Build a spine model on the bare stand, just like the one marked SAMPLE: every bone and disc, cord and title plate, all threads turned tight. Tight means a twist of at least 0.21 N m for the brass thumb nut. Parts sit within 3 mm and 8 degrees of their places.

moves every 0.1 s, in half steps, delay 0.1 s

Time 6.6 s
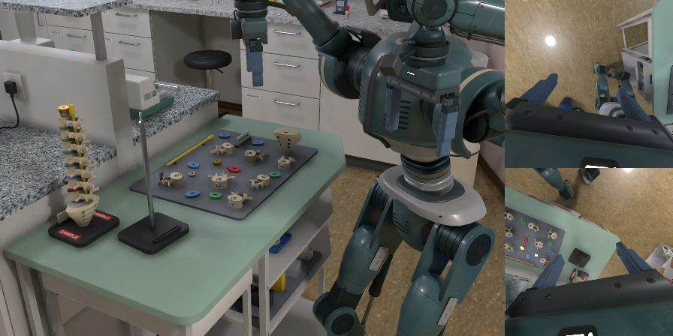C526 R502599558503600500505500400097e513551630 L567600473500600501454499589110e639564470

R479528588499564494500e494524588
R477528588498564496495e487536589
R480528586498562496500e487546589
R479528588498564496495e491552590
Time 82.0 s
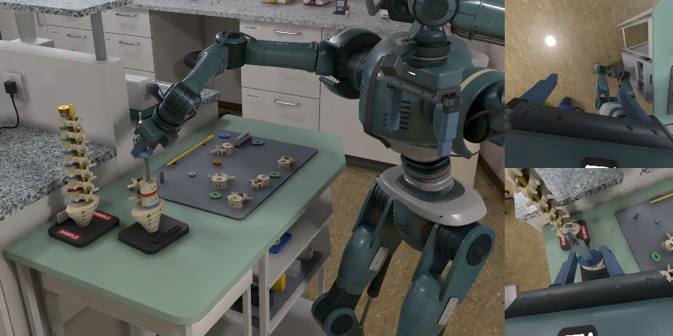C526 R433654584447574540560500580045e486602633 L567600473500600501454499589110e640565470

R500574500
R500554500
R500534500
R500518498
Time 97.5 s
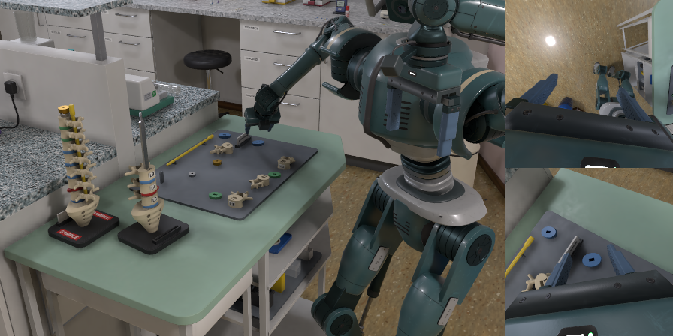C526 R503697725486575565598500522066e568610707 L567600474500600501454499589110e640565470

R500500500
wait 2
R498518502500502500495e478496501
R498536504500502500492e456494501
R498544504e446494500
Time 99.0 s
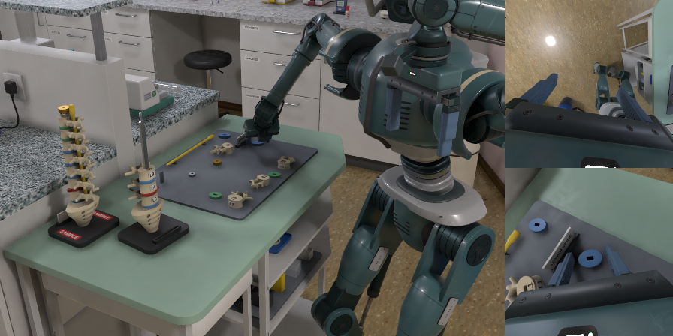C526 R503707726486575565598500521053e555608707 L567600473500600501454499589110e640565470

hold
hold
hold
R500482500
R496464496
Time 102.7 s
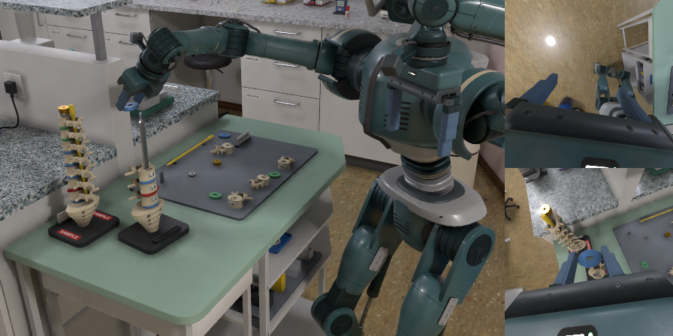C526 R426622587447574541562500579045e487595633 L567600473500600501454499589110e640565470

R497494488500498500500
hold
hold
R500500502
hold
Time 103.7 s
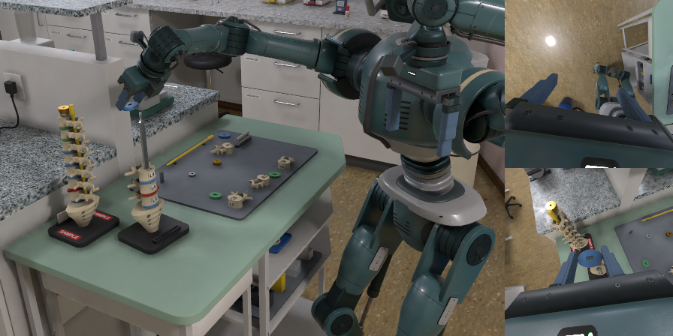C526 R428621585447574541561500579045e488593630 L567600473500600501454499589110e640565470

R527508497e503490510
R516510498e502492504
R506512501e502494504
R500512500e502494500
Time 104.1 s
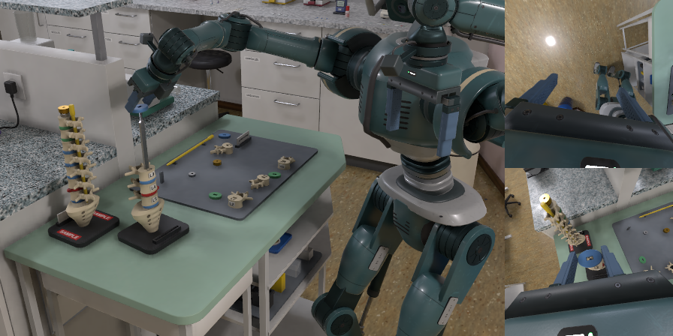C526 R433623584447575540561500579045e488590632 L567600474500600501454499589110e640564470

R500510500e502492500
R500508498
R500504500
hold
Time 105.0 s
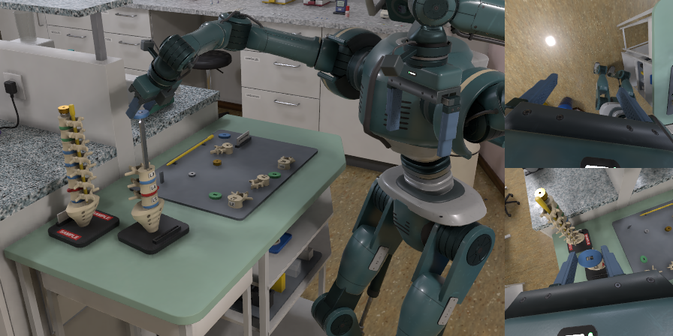C526 R433627584447575540561500579045e488590633 L567600473500600501454499589110e640565470

R498574500
R498586500
R500594500
R500590500
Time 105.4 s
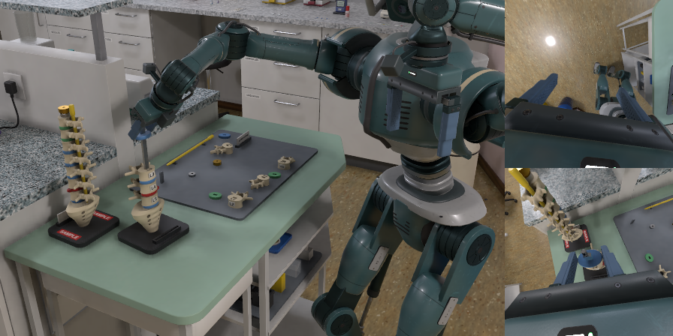C526 R433642584448575540561500579045e487597633 L567600473500600501454499589110e640565470

R500576500
R500558500
R498536500
R500518500
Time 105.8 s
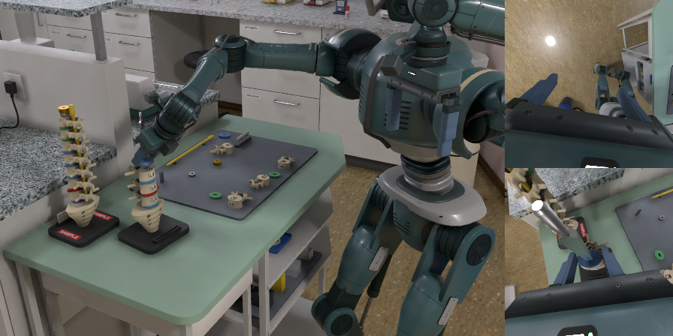C526 R433659584447575540561500579045e486605633 L567600473500600501454499589110e640565470

R500508500
hold
hold
R498502500500500498514
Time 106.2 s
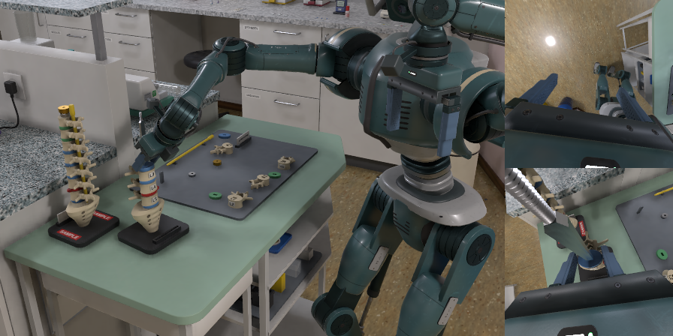C526 R433661584447575540561500579045e486606632 L567600474500600501454499589110e640565470

hold
hold
hold
R509492493
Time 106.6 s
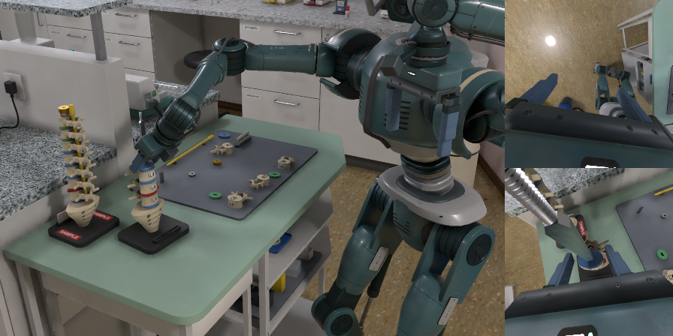C526 R432661584448575540561500579059e486606632 L567600473500600501454499589110e640565470

R524482481
R543468475500500502497
R563454475
R576460491500498500495e503468506
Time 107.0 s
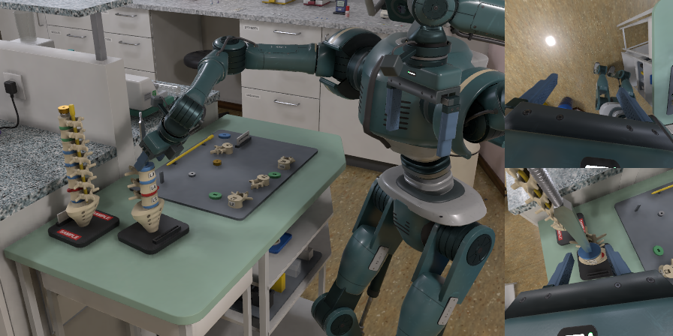C526 R437658581447575540561500579056e486604631 L567600473500600501454499589110e640565470

R581478514e507454525
R580512540500498500500e508460535
R571548561e506490549
R566574572502498498500e505516559
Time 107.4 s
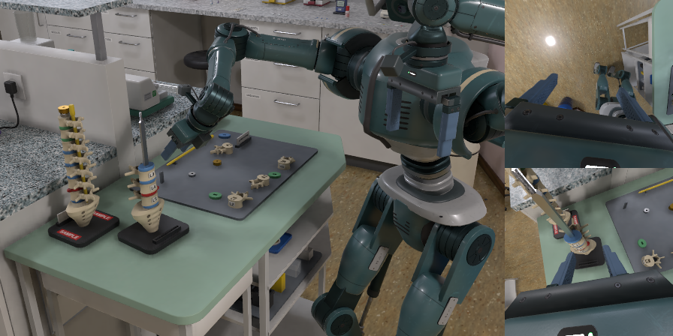C526 R454653583446575539559501581051e487596636 L567600473500600501454499589110e640564470

R564584576
R562584574500498498500
R562584574500498498500
R562580572500498500500
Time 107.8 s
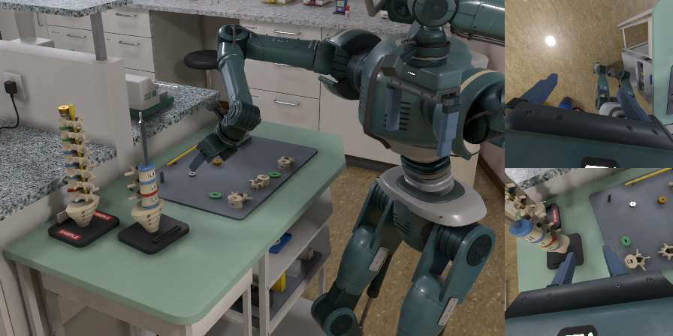C526 R468669599446575538558500582051e488602648 L567600473500600501454499589110e640565470

R560578572502498500500
R553570565502498500500
R544558554500498500500
R534542538
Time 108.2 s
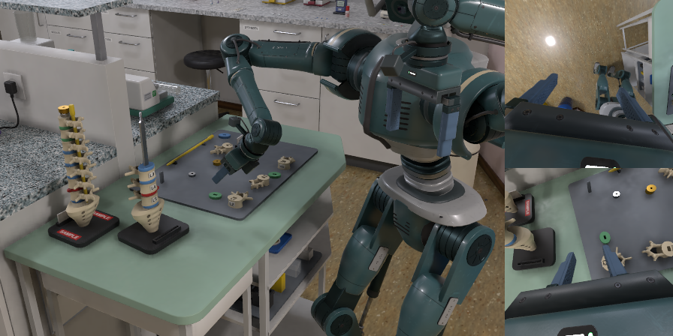C526 R480686614444574538556500583051e491611658 L567600474500600501454499589110e640565470

R523528525
R511516513
R504506504
hold
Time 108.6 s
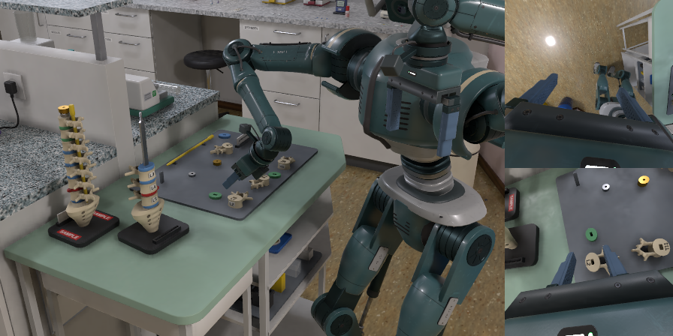C526 R485692620444574537556501583051e493615661 L567600474500600501454499589110e640565470

hold
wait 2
R500512498500498500497
R500526498500498500492
R502538498
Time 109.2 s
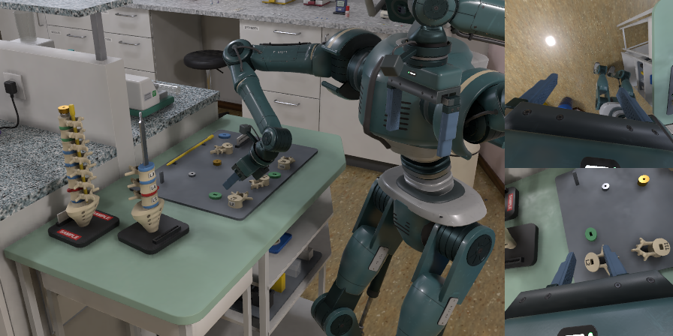C526 R485693620444574537556500583048e492616661 L567600473500600501454499589110e640565470

R502542496
R502534496
R500524498
R500518500e504516504
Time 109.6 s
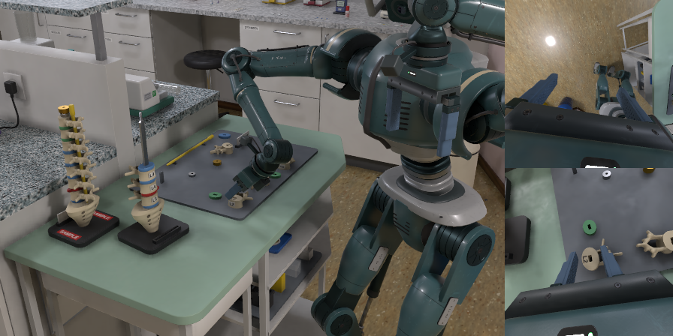C526 R486701619444574537555500583043e492620658 L567600473500600501454499589110e640565470

R500512500e507520507
hold
hold
hold
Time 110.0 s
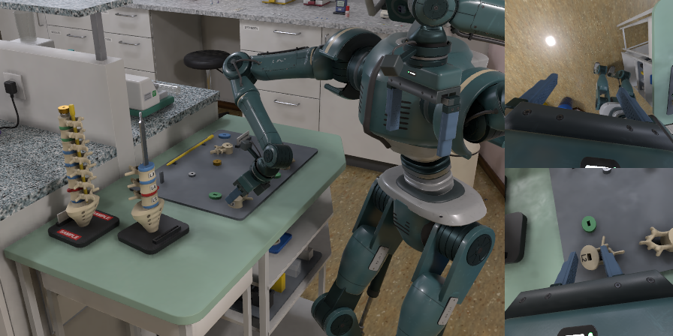C526 R486704619444574537555500583043e492623659 L567600474500600501454499589110e640565470

R500500500500500500487
hold
hold
hold
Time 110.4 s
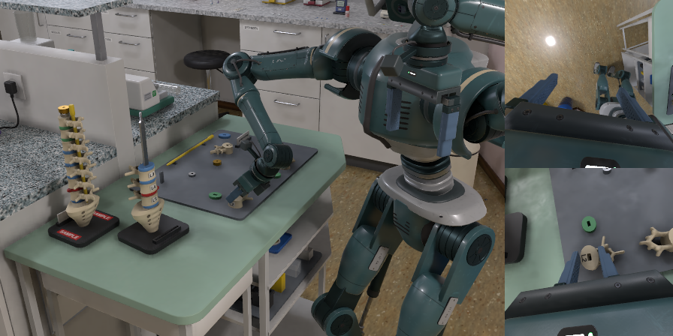C526 R486704619444574537555500583033e492623659 L567600474500600501454499589110e640565470

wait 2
R500482500
R498462500500498500500
R493442493500492500500
R484426486500484500500
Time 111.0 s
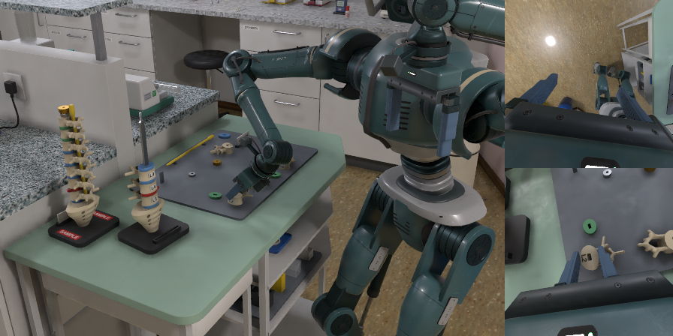C526 R486700619444574536555500584033e493621660 L567600473500600501454499589110e640565470

R472408479500474500500
R463398473502466500500e518438538 Le502500500
R457394469502462500500e523440541
R458394467500462500500e531452548
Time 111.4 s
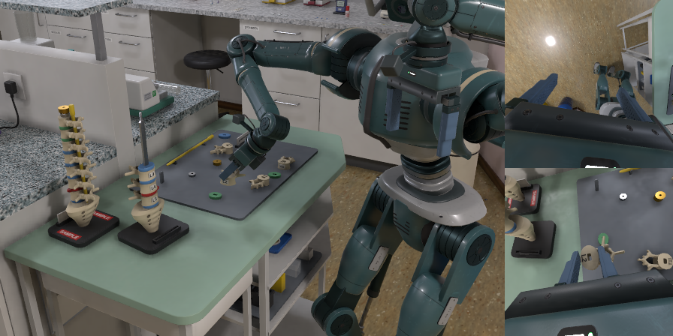C526 R480681615439575526539500592033e495611668 L567600474500600501454499589110e640565470

R458392467500460500500e535456546
R457392469500460502500
R456390467500460502500
R458392467500460500500
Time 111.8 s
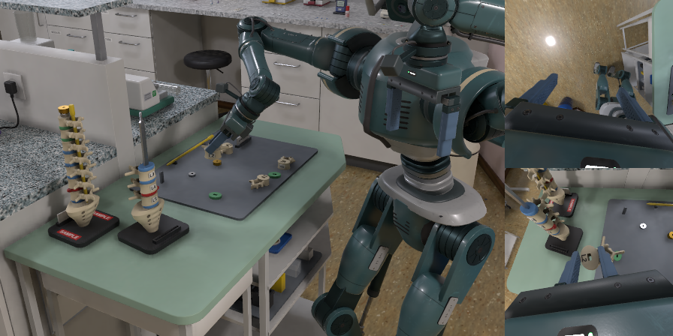C526 R471658608434575507511500599033e502601677 L567600474500600501454499589110e640564470

R458394467500460500500
R458392467500460502500
R456394467500460502500e511474505
R454396466500458500500
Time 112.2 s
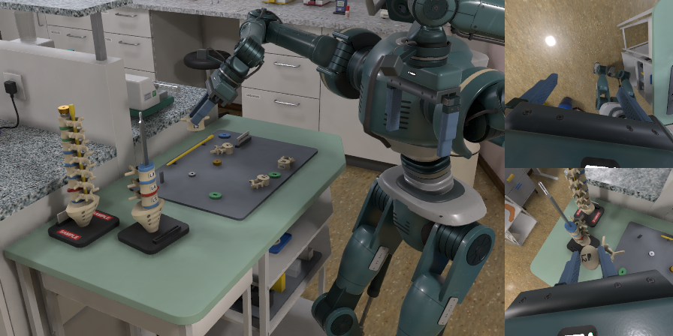C526 R462635600435575488482500598033e507597682 L567600474500600501454499589110e640564470

R448410462500458500500
R441426455500460502500
R430448447502460502500
R422466440502460502500
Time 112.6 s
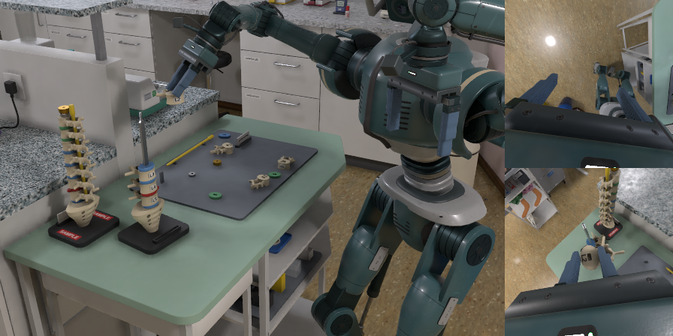C526 R450616592441575468453501588033e506592679 L567600474500600501454499589110e640565470

R413484435500460502500
R411498435500462502500e460490431
R433522452500466502500
R461540471500472502500
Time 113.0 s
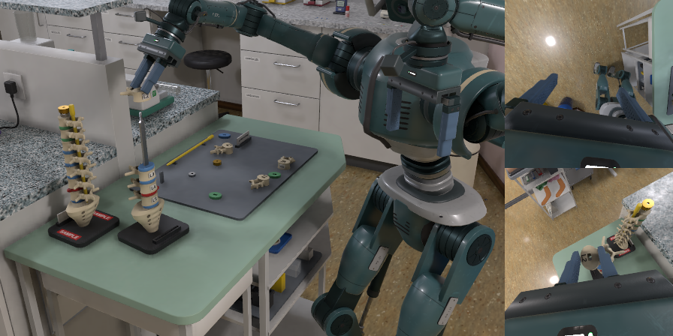C526 R433611578453575453430500571033e498589666 L567600474500600501454499589110e640565470

R485534490500484502500
R496514498500494500500
hold
hold
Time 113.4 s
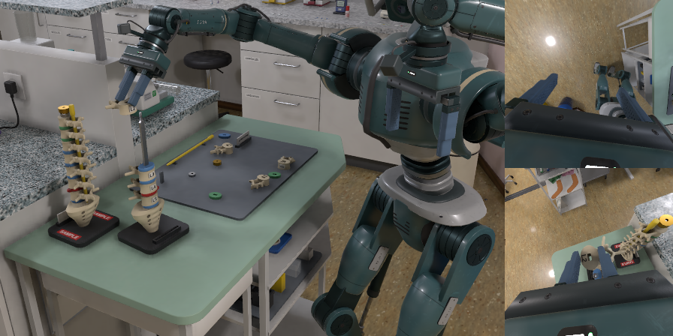C526 R428617574459574447421500561033e495592662 L567600474500600501454499589110e640565470

hold
hold
hold
R509500511
R518502520
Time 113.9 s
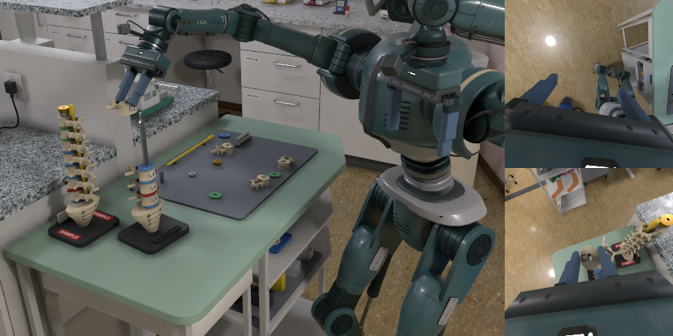C526 R428617574459574447421500561033e495592662 L567600474500600501454499589110e640565470

R523502529498500502500
R523504529
R518504522
R511506511
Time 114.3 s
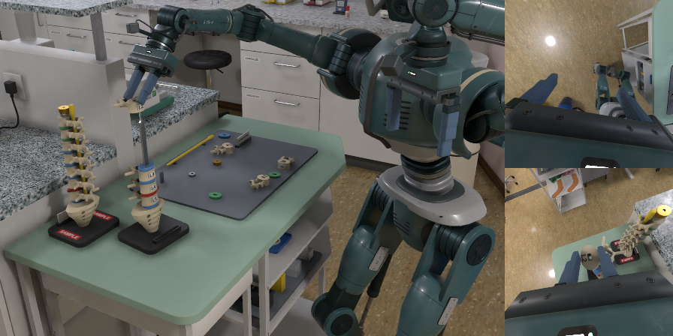C526 R432618580459573446421500561033e498593669 L567600474500600501454499589110e640565470

R504510504
R500512500500502500500
R500512500
R500510500500500500500
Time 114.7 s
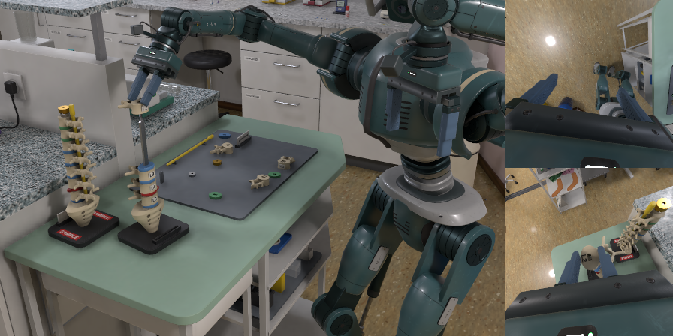C526 R433620581458574446421500561033e499594671 L567600473500600501454499589110e640565470

R500506500
hold
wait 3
R500502500
R500510500
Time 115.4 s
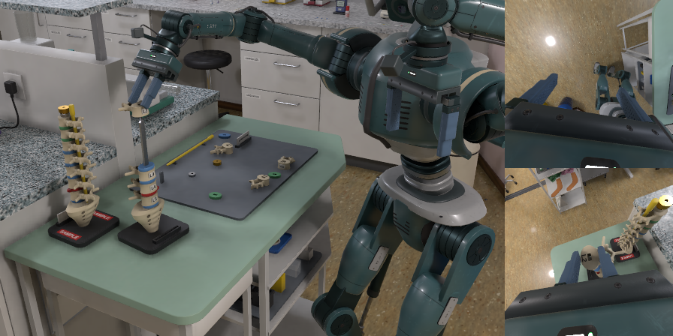C526 R433621581458574446421500561033e499595671 L567600474500600501454499589110e640565470

R500522500
R500538500
R500552500
R500568500
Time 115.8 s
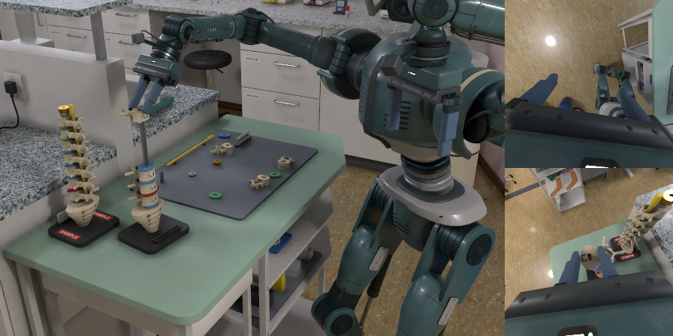C526 R433625581458574447421500561033e499596672 L567600473500600501454499589110e640565470

R500580500e501516506
R500588500
R500586500
R500572500
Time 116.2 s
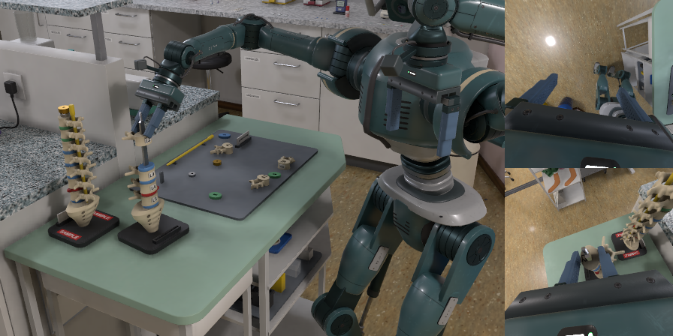C526 R433642581458574446421500561033e499600673 L567600474500600501454499589110e640564470

R500552500
R500530500
R500518500
R500508500
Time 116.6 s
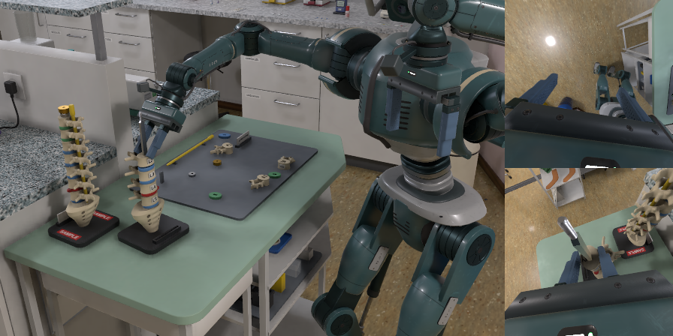C526 R433654581458573446421500561033e499604673 L567600474500600501454499589110e640565470

hold
hold
R500504500500500500511
hold
hold
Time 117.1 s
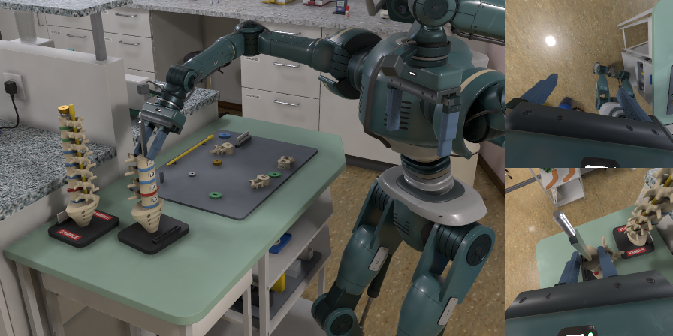C526 R433655581458573446421500561036e499605673 L567600474500600501454499589110e640565470

hold
R505488507
R514472518
R522458537500506500506
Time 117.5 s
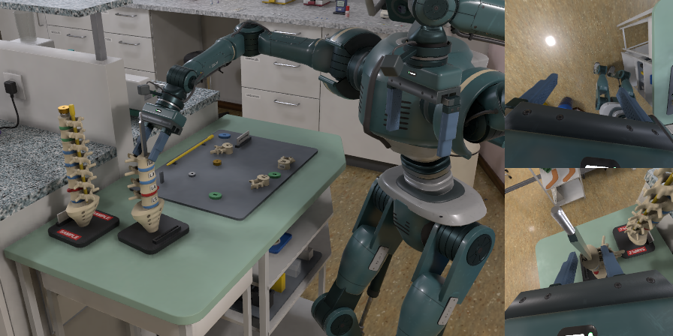C526 R434654582458573446421500561044e499605673 L567600473500600501454499589110e640565470

R527454560500516500500
R530462584500530500516
R528478604500544498500
R527498616500554498500
